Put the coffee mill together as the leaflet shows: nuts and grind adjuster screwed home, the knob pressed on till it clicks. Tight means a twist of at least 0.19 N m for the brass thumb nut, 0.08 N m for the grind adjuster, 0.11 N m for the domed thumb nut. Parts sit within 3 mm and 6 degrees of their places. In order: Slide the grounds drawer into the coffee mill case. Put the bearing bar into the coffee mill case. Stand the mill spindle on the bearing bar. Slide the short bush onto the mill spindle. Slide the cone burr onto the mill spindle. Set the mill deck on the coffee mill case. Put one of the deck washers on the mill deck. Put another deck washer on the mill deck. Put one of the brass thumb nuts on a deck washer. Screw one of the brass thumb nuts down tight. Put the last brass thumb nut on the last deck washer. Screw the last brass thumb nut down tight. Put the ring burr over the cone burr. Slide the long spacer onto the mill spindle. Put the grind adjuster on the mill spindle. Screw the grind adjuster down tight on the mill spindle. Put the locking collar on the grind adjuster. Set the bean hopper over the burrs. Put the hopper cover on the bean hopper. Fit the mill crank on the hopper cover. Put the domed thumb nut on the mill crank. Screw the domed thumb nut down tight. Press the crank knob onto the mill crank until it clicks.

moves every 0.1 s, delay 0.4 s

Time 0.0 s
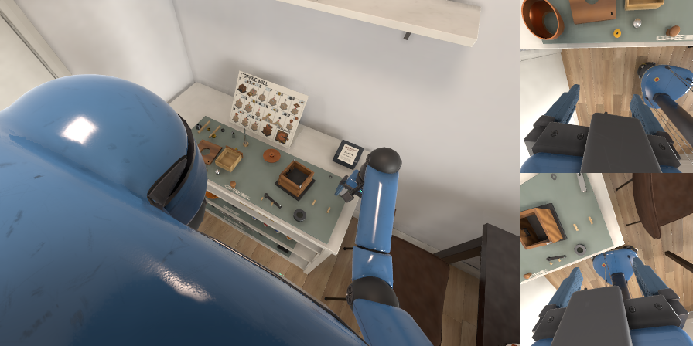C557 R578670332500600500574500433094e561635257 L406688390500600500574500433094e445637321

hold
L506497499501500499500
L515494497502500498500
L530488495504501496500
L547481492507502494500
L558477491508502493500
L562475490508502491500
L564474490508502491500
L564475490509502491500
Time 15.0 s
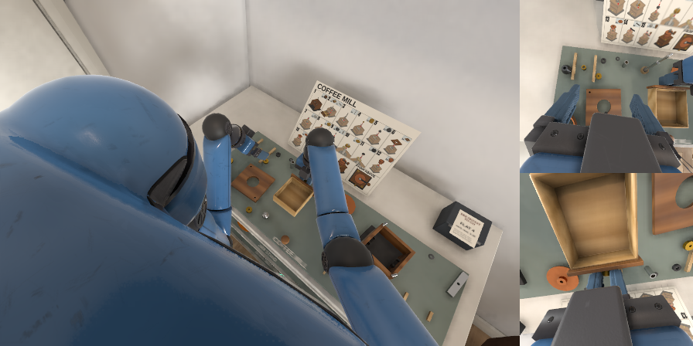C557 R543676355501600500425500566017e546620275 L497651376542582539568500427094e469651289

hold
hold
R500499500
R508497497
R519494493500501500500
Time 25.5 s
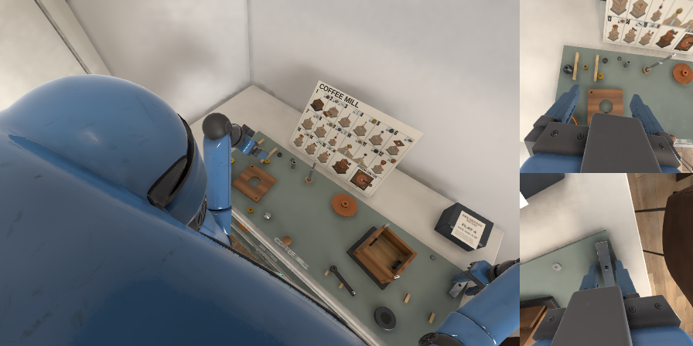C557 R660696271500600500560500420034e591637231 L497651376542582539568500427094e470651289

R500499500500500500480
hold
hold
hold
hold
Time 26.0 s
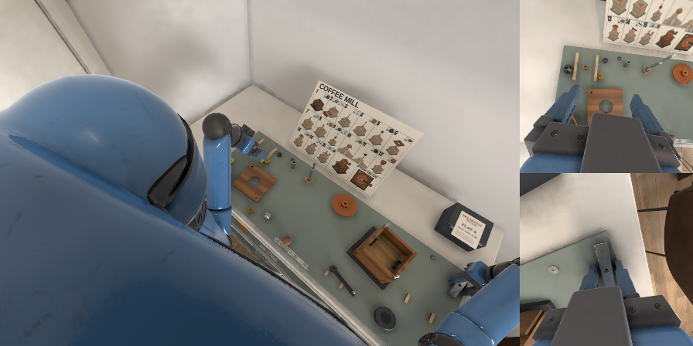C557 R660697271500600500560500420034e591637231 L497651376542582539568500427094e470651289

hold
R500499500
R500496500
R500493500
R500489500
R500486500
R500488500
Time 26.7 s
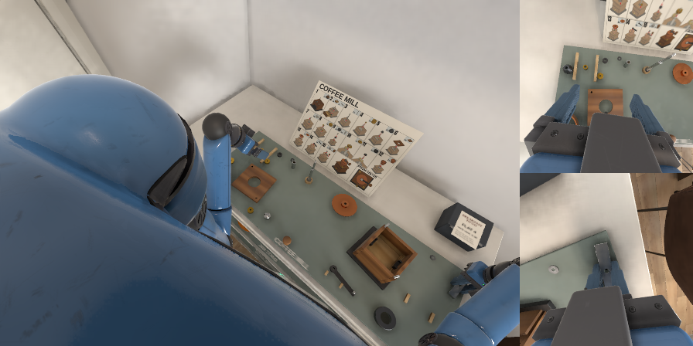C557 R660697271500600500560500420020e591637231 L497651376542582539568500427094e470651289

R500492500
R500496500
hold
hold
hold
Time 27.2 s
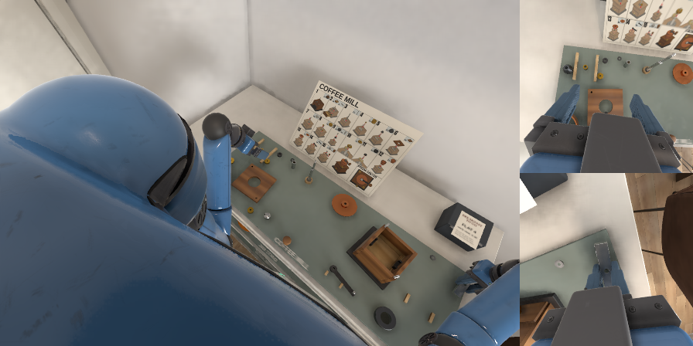C557 R660691271500600500560500420020e591637231 L497651376542582539568500427094e470651289

R500496500e500496500 L500496500e500496500
R500489500e500490500 L500489500e500490500
R500482500e500483500 L500482500e500483500
R500477499e500480500 L499477499e500480501
R500474499e500480500 L499475499e500479503
R500477500e500480500 L500478500e500480502
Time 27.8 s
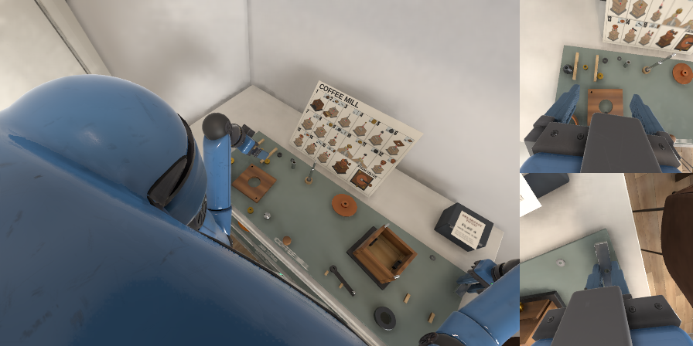C557 R660690271500600500560500420020e591636231 L497651376542582539568500427094e469650289

R500480500e500480500 L500480500e500480500
R499480500e500480500 L500480500e500480500
R499480500e500480500 L500480500e500480500
R500480500e500480500 L500479500e500480500
R500480500e500480500 L500480499e500480500
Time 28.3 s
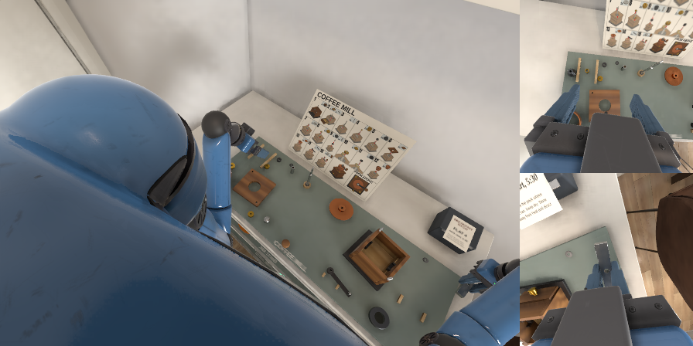C557 R660689271500600500560500420020e592636231 L497649376542582539568500427094e470650291

R500481500e500480500 L500481499e500480499
R500481500e500480500 L500481500e500480499
R500482500e500480500 L500483500e500480498
R500488500e499483500 L499489500e500483495
hold
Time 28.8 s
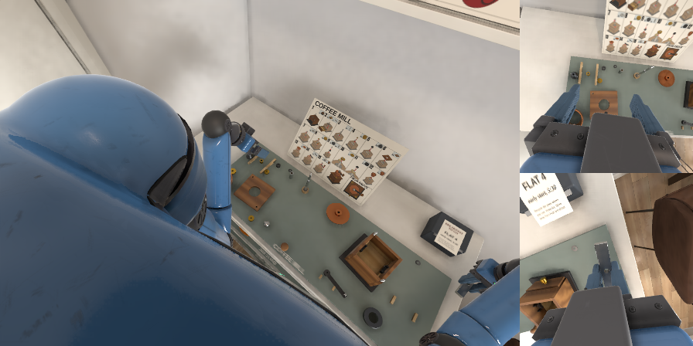C557 R660689271500600500560500420020e592636231 L497649376542582539568500427094e470650290

L500499500
hold
R500498500
hold
R498499500500499500500
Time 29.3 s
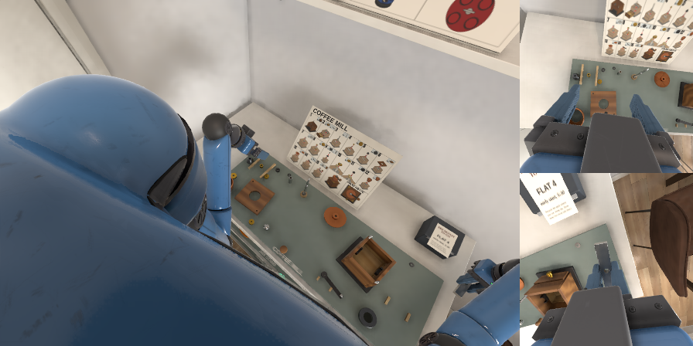C557 R660691271500600500560500420020e592637231 L497652376542582539568500427094e470651289

R490500503500493500500
R479500507500484500500
R463501514500472500500
R449502519500462500500
R442502521500456500500
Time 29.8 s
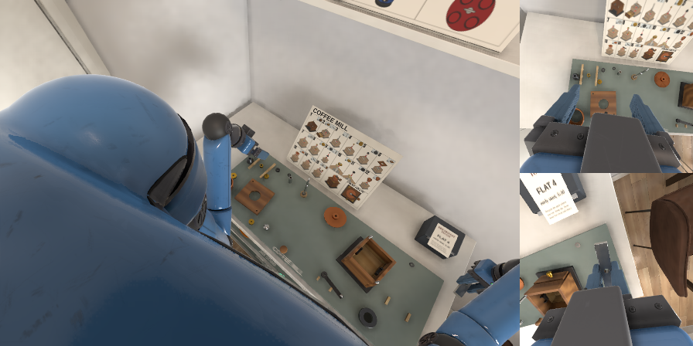C557 R659691271500600500562500421020e590638231 L497651376542582539568500427094e469651289

R439503522500454500500
R439503522500453500500
R441503521500454501500
R444506520500457501500
R451511518500463501500
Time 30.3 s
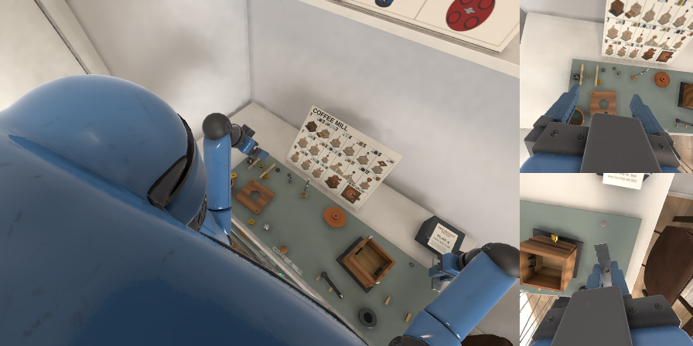C557 R634692281501600500597499476020e573646228 L497651376542582539568500427094e470651289

R465517513500473501500
R479521508500484500500
R491519504501493500500
R498513501
hold
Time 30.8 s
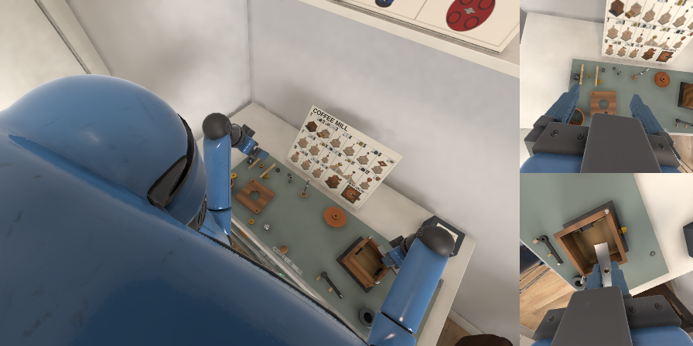C557 R606695291501600500587499549020e562649225 L497651376542582539568500427094e470651289

R500501500500500500500
hold
hold
R500500500502500502500
R500501501503500503500
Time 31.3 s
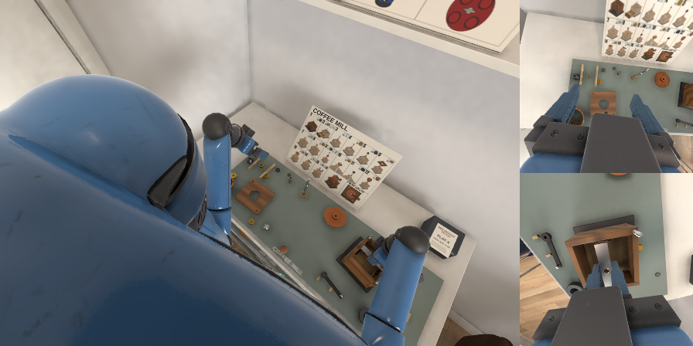C557 R600703293500600501579499561020e559649224 L497651376542582539568500427094e469651289

R500502500502501502500
R500503500501500501500
R500502499
R501501499
R501502499497500501500
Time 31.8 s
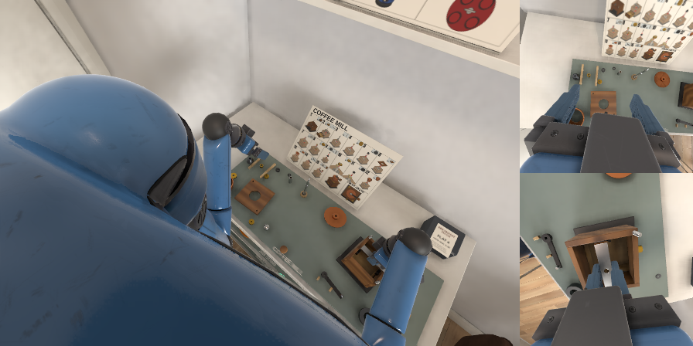C557 R601704293497600503579500561020e560649223 L497651376542582539568500427094e470651289

R500504499494500503500
R500508500490500507500
R500510500488500510500
R500509500491500509500
R500507500495500506500
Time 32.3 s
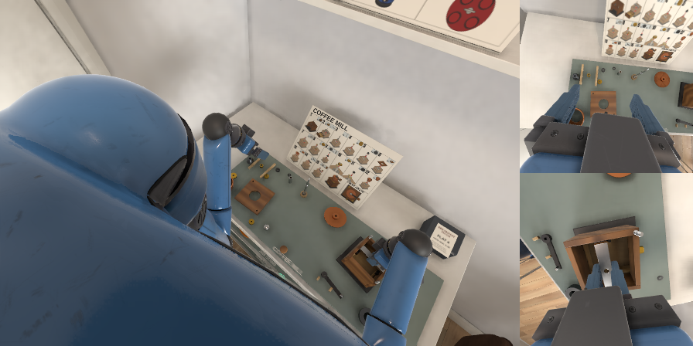C557 R601705293496600502579502561020e561649224 L497651376542582539568500427094e470651289

R500503501498500503500
R501501501500500500500
R501501500504500495500
R500502500508500490500
R500504500510500487500
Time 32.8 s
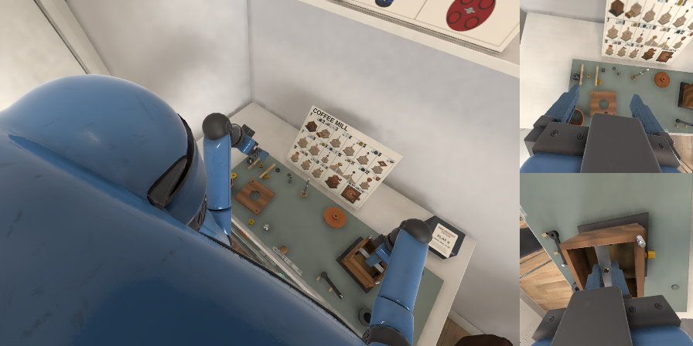C557 R601710292482597485577524559020e568645235 L497651376542582539568500427094e469651289

R500504500509500488500
R500503500505500493500
R500503499
R500502500
hold
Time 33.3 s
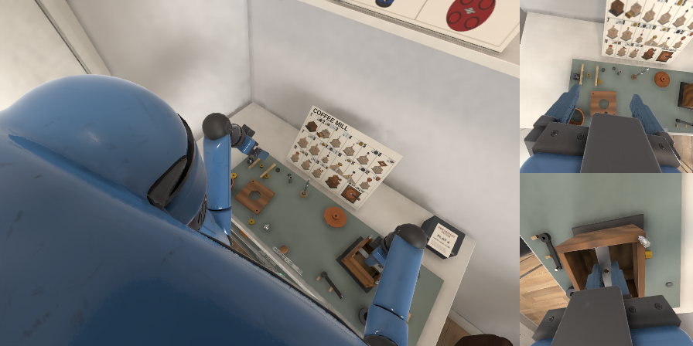C557 R601712293497600497579505561020e561649225 L497651376542582539568500427094e470651289

hold
hold
R500500500500500500512
hold
hold
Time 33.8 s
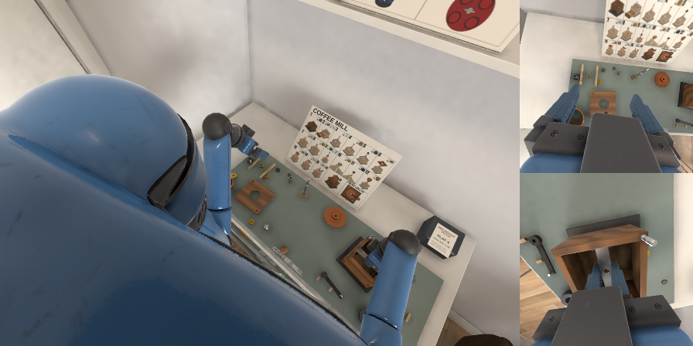C557 R601713293500600500579500561020e560649224 L497651376542582539568500427094e470651289

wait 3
R499499500 L504503499499501501460
R499496500 L512508498498503503460
R500487499 L525517497495506506460
R501473499 L541528494492509510500
R503464494501504501500 L550535493491511513460
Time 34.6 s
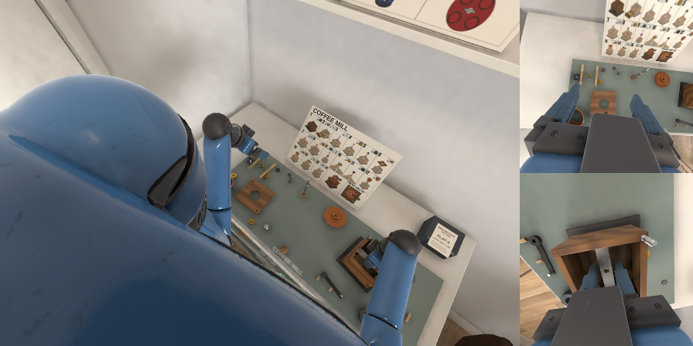C557 R601713293500600500579500561032e560649224 L497651376542582539568500427094e470651289

R507462486501509501500 L553537493490512514460
R512467473502515502500 L554537492490513514472
R518475461504523502500 L554537492492513515500
R522482452505528502500 L552535492493513515500
R524485447505530502500 L549533493494512514500
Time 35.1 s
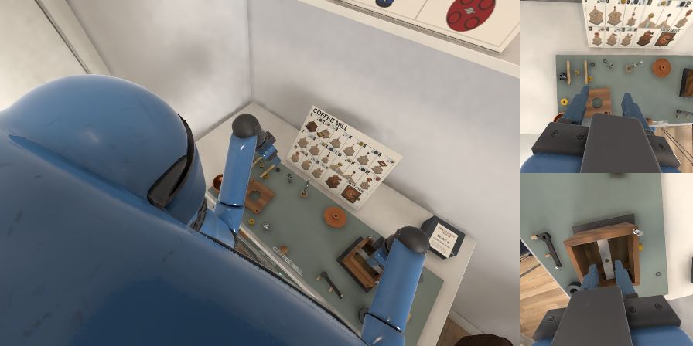C557 R602700291500600501582500558032e560649222 L517666373531593521556501417047e477649296

R525487446506531501500 L540527495495509512500
R526488446506532500500 L527517497497506508500
R526487445506532500500 L514509499499504504500
R526487445505531499500
R525488447505530498500
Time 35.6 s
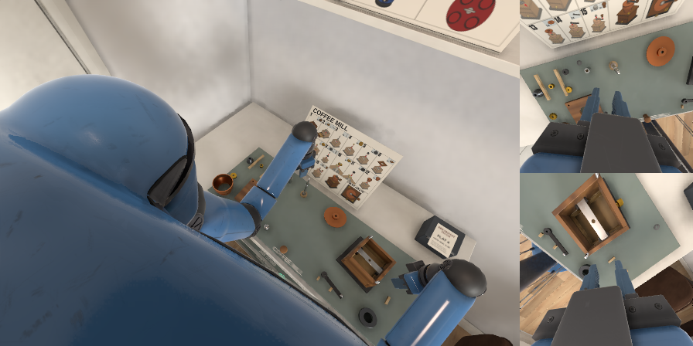C557 R611688270499600509598500520032e556651212 L543684370508600503536500407026e491644307

R524489452504528498500
R519491461503523498500
R513494474502515498500 L501500500
R507498486500508499500
R503499495
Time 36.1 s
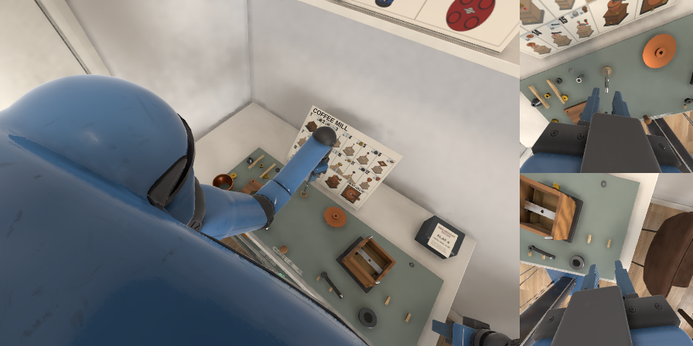C557 R627680238510597520590500456032e550652206 L551689369500600500530500405026e498641310

hold
hold
L500503500
L500507500
L500511500
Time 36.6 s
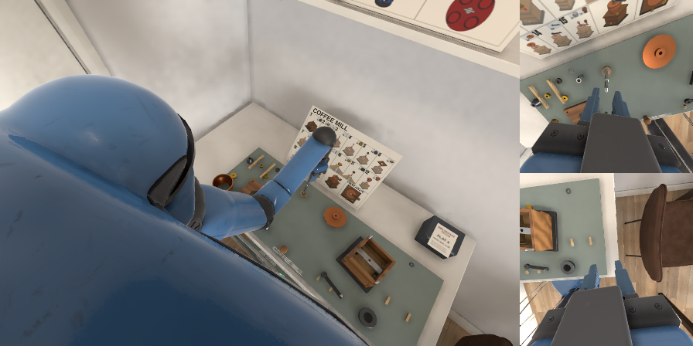C557 R632678228515597520580500439032e550652206 L551689369500600500530500405026e498641310

L500513500
L500515500
L500516500
L499515499
L499514499
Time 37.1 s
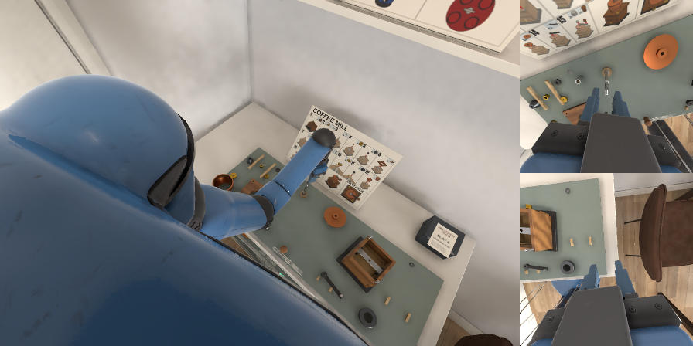C557 R632678228515597520580500440032e550652206 L551693369500600500530500405026e498641310

L500512500
L500508500
L500503500
hold
L500500500500500500474
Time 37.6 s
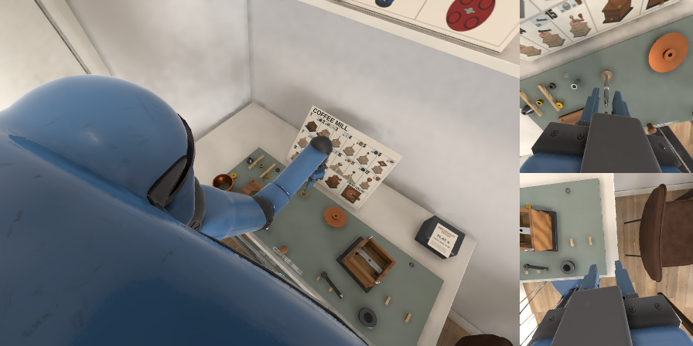C557 R632678228515597520580500440032e550652206 L551702369500600500530500405026e497641310

hold
hold
hold
hold
hold
L500499500
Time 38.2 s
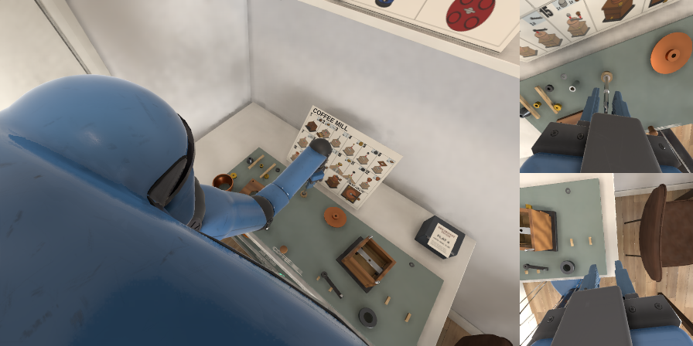C557 R632678228515597520580500440032e550652206 L551703369500600500530500405018e497641310

L500496500
L500493500
L500489499
L500486500
L500488500
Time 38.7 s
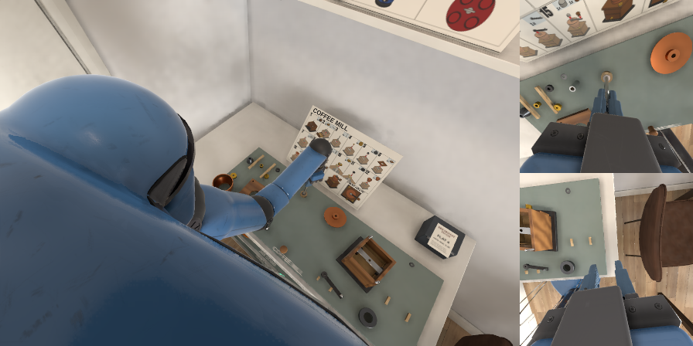C557 R632678228515597520580500440032e550652206 L551702369500600500530500405008e497641310

L500492500
L500496500
hold
hold
L503497494
